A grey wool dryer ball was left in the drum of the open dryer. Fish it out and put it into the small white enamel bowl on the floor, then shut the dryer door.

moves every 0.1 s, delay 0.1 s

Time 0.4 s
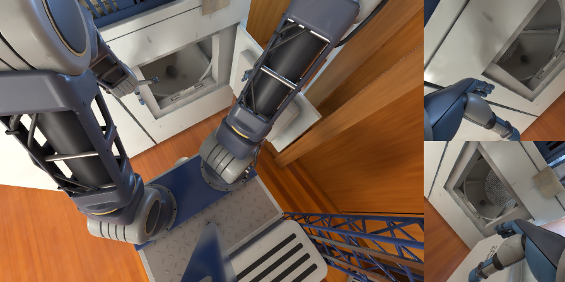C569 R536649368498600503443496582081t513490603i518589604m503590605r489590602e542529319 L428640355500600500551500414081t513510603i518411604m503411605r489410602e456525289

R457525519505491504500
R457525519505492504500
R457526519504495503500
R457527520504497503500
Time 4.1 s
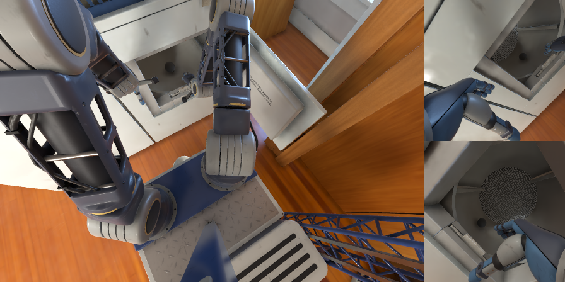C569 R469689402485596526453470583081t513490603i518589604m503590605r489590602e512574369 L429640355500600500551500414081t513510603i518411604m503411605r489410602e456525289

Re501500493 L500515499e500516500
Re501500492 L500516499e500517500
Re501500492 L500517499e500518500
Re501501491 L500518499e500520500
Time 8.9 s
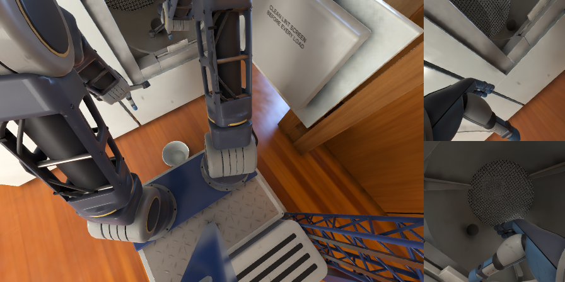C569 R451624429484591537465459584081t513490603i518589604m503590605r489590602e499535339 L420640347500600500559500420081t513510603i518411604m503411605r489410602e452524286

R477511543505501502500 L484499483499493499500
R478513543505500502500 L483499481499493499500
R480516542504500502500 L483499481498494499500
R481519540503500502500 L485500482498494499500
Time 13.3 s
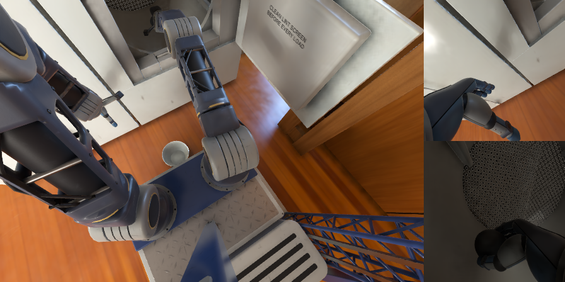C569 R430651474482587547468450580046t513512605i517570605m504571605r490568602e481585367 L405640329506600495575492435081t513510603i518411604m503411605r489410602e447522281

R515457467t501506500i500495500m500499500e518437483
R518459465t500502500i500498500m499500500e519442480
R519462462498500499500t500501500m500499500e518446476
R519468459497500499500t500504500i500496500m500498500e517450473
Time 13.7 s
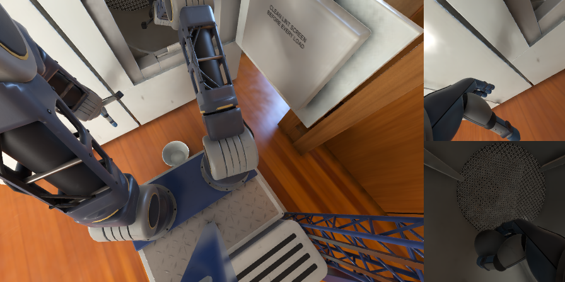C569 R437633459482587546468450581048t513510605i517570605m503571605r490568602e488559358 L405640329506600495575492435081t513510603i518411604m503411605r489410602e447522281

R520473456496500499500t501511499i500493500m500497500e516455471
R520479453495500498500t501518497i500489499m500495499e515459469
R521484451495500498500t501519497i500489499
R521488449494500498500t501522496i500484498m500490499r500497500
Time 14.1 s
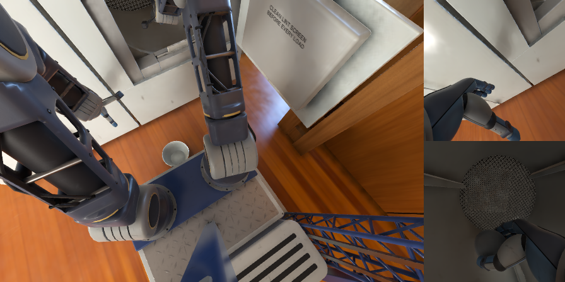C569 R446624439484590541467456583046t513512605i518570605m503571605r490568602e495541345 L405640329506600495575492435081t513510603i518411604m503411605r489410602e447522281

R519492448493500497500t501519496i500485498r500495500
R518498448492500496500t501516497i500488499m500492499
R516505449490499496500t501512498i500492499m500495499
R513513450489498496500t501508499i500494499m500497499
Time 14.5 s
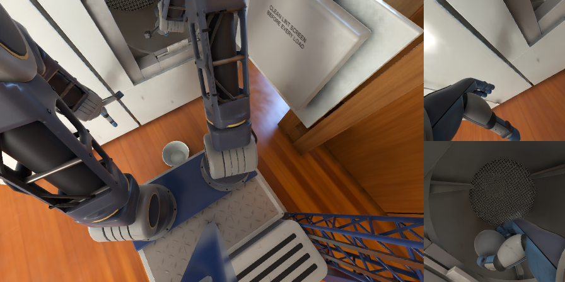C569 R453623416488594531464467587044t513512604i518568605m503568605r490564602e499530331 L405640329506600495575492435081t513510603i518411604m503411605r489410602e447522281

R510520451489497496500t500506500i500496500m500498500
R507527454489496495500t500504500i500497500
R504531456489495495500t500503500i500498500m500499500
R502533457490493495500t500503500
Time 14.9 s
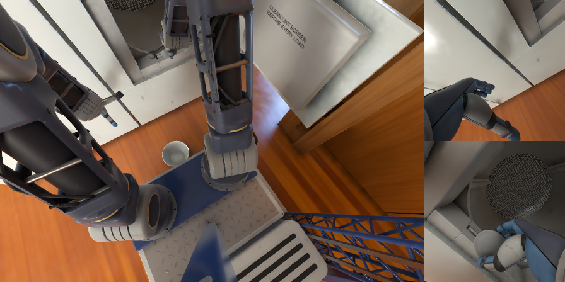C569 R456635395493599515457483589046t513510605i518568605m503569605r490563602e500527327 L405640329506600495575492435081t513510603i518411604m503411605r489410602e447522281

R501535458491492495500t500505500i500497500
R499535459492491496500t501509499i500495499m500497499
R497535459493489496500t501513498i500493499m500496499
R496535459493488495500t501515498i499492499
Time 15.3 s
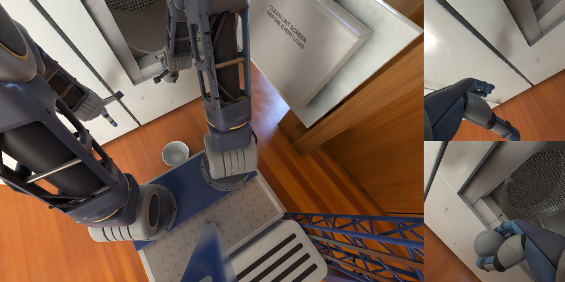C569 R456650377498600503445497583046t513510604i518569605m503569605r490563602e498531332 L405640329506600495575492435081t513510603i518411604m503411605r489410602e447522281

R495536460492487494500t501513499
R494535461492487493500t501511499i499493500
R494535461492487493500t501510499i500494500e482521521
R495536460494486494500t500508499i500495500e480525523
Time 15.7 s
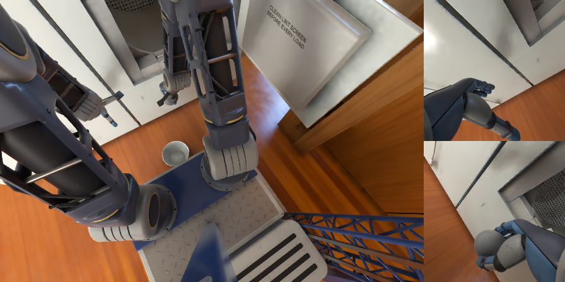C569 R454666360509599492430512571046t513510604i517569605m503569605r490563602e491538340 L405640329506600495575492435081t513510603i518411604m503411605r489410602e447522281

R495537459495486496500m500497500
R495537459496486496500t500507500
R497537459496486495500
R498538460496486493500
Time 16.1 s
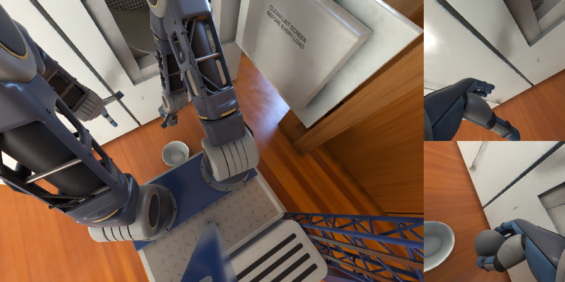C569 R452682342518598488418522553047t513510605i518569605m503569605r490563602e479552349 L405640329506600495575492435081t513510603i518411604m503411605r489410602e447522281

R498538461496486492500t500509499
R499537462497486493500t500511499i500494500
R500535464498487496500t500512498i500493499m500496499
R502529471499489498500t500511499
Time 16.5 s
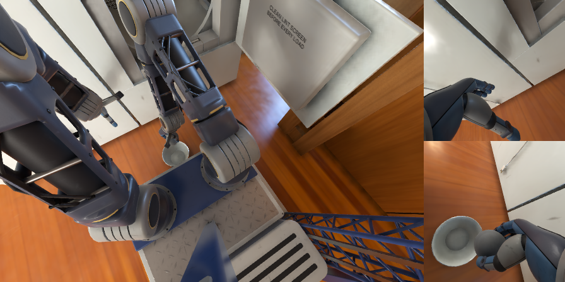C569 R452698326530595488412532534046t513510605i518569605m503569605r490563602e461569351 L405640329506600495575492435081t513510603i518411604m503411605r489410602e447522281

R503522478500492499500
R501512487500496500500t500510499i500494500
Rt500509499i500495500
Rt501508500m501497500
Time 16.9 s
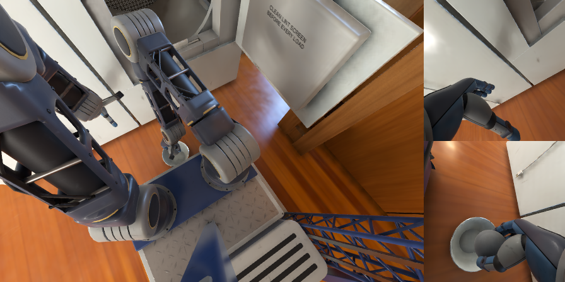C569 R453705320531594490410533528046t512510604i518569605m503569605r490563602e456578350 L405640329506600495575492435081t513510603i518411604m503411605r489410602e447522281

hold
Ri499495500
Rt500509499
R500500500t500511499i499494500m500496499
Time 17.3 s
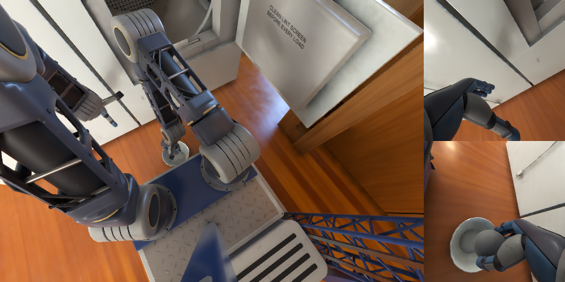C569 R453705320531595490410533528047t513510605i518569605m504569606r490563602e456578351 L405640329506600495575492435081t513510603i518411604m503411605r489410602e447522281

R500500501t500512498i500493499
hold
R500499500
Rt501510499
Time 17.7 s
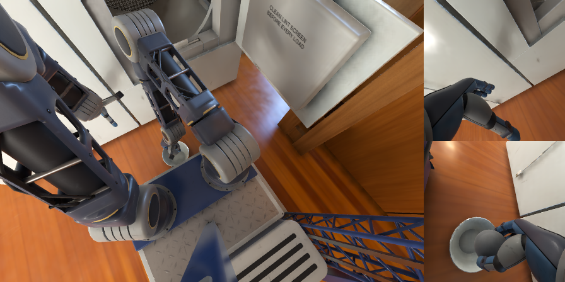C569 R453705320531595490410533528046t513510604i518569605m503569605r490563602e456578351 L405640329506600495575492435081t513510603i518411604m503411605r489410602e447522281

Rt501509500i500495500
R499507499501499502500t501507500m500497500
R498522499502499504500
R499535500502499506500
R500543500502499508500t500508499m500497499e506559518
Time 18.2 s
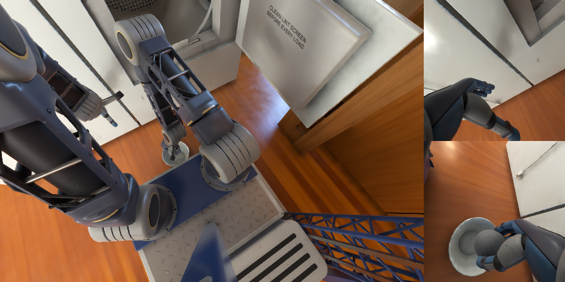C569 R452711320528596492408529527046t513510605i518569605m503569605r490563602e455589354 L405640329506600495575492435081t513510603i518411604m503411605r489410602e447522281

R501543499503500508500t500509499e508560515
R502537499502500507500i499494500e507550508
R501528500502500505500t500510499m500496499e507537505
R501521500502500504500e506528503
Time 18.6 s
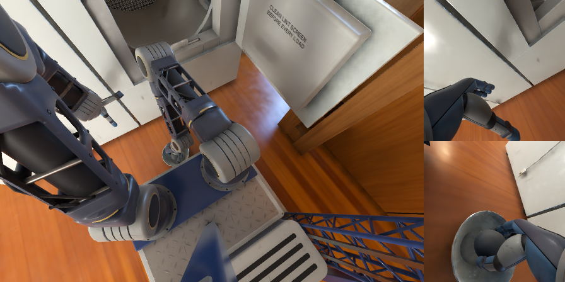C569 R452728320517598495406518528047t513510604i518569606m503569605r490563602e458611358 L405640329506600495575492435081t513510603i518411604m503411605r489410602e447522281

R500513500501500503500t500511499i500493499
R500506500
hold
Ri500494500
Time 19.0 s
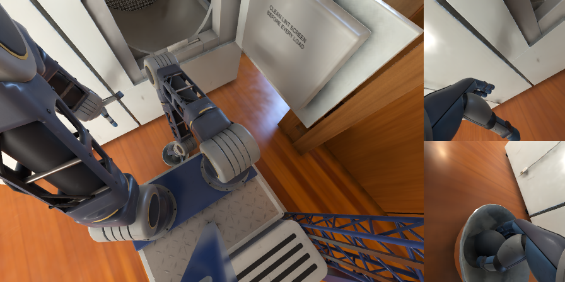C569 R452734320514599496405515528046t513510604i518568605m503569605r490563602e459616359 L405640329506600495575492435081t513510603i518411604m503411605r489410602e447522281

hold
Rt500505500i500497500m500498500
Rt500499500i500500499m500499500
Rt500498500i500502500m500502500r500502500
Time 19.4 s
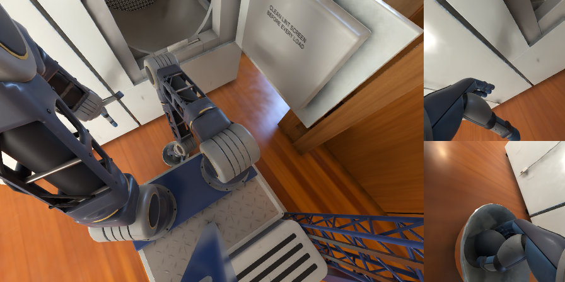C569 R452734320514599496405515528047t512509605i518569606m503569605r490563602e459616359 L405640329506600495575492435081t513510603i518411604m503411605r489410602e447522281

Rt500496500i500504500m500504500r500505500
Rt500490500i500510500m500511500r500516500
Rt500487500i500512500m500513500r500515500
Rt500491500m500508500r500513499
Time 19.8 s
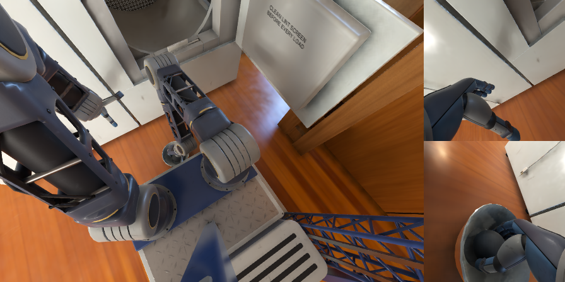C569 R452734320514599496405515528063t512502605i518577605m503577605r490574603e459616359 L405640329506600495575492435081t513510603i518411604m503411605r489410602e447522281

Rt500497500
R500494500r500503500
R501484499
R501475499
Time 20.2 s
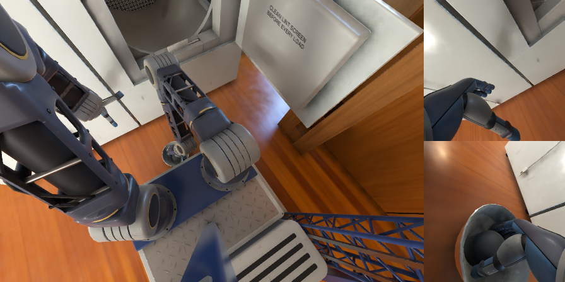C569 R452732320514599496405515528074t512496605i518583605m503582605r489583602e459613359 L405640329506600495575492435081t513510603i518411604m503411605r489410602e447522281

R501467499
R500461500499501498500
R499457502499501496500
R499455506498501494500
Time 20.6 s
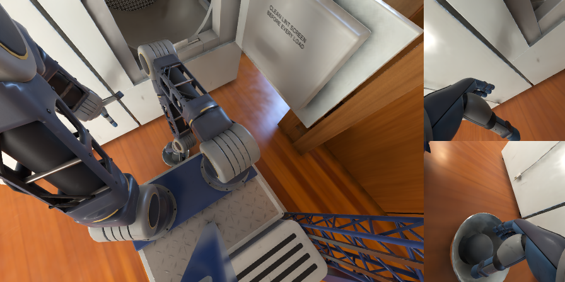C569 R453717320516599495406517529074t512496605i518583605m503582605r489583602e459595358 L405640329506600495575492435081t513510603i518411604m503411605r489410602e447522281

R498455510498502492500
R497457512497502491500
R497461511497502491500
R497472509498502493500
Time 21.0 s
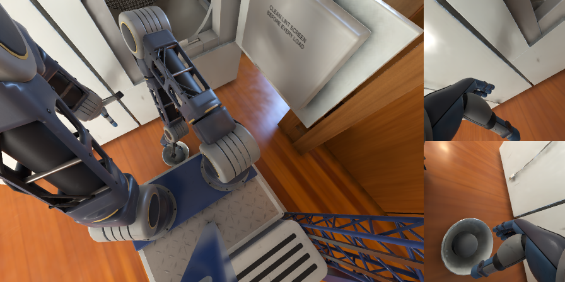C569 R452699324527596491409529530074t512496605i518583605m503582605r489583602e461568350 L405640329506600495575492435081t513510603i518411604m503411605r489410602e447522281

R498487504
hold
hold
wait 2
R500498500 L500498499
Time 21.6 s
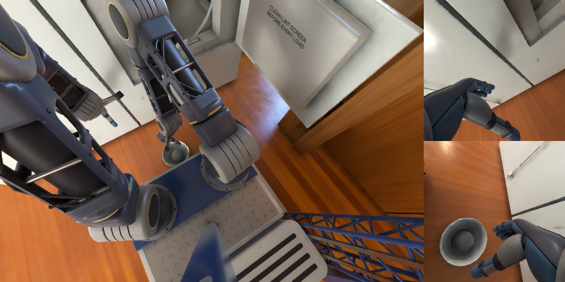C569 R452694325531594490411533531074t512496605i518583605m503582605r489583602e461563347 L405640329506600495575492435081t513510603i518411604m503411605r489410602e447522281

R500494500e503496502 L500494499e500496500
R500489500e503491503 L500489500e500490501
R501485500e501486502 L501484500e500485501
R500481500e500481500 L501480500e501481500
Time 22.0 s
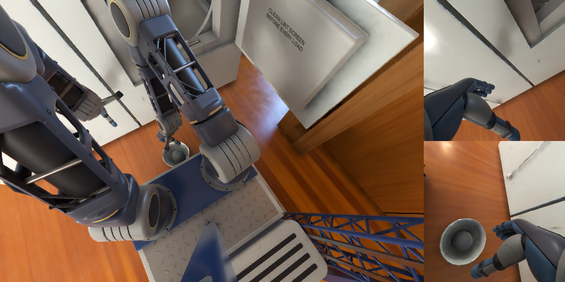C569 R452693325531594490411533531074t512496605i518583605m503582605r489583602e462563347 L405640329506600495575492435081t513510603i518411604m503411605r489410602e447522281

R500476500e501476498 L501476500e503479498
R500473500e502473497 L500473500e505478497
R500476499e501476499 L500475500e503479499
R500479500e500480500 L500478499e500479501
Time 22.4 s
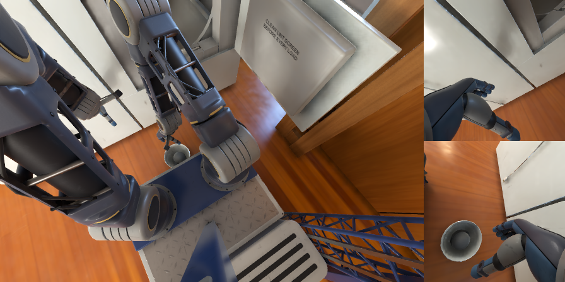C569 R452692325531594490411533531074t512496605i518583605m503582605r489583602e463561346 L405638329506600495575492435081t513510603i518411604m503411605r489410602e448521279

R500478500e500478500 L500478499e500479500
R500478500e500479500 L500479499e499479501
R500479500e500479500 L500479500e499479501
R501480500e500481501 L501479500e499480501
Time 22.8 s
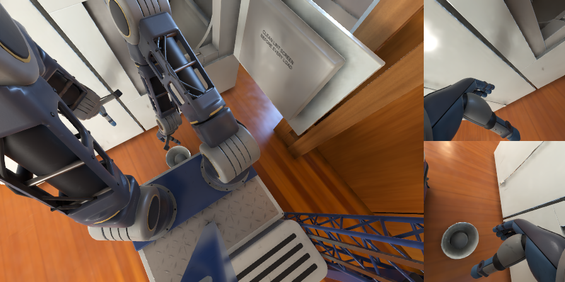C569 R452692325531594490411533531074t512496605i518583605m503582605r489583602e463561346 L404638329506600495575492435081t513510603i518411604m503411605r489410602e448521280

R500479499e500479500 L501478500e501479500
R500479499e500480500 L501479499e500480501
R500478500e500479500 L500479499e500479500
R501478500e501478500 L500478500e500479500
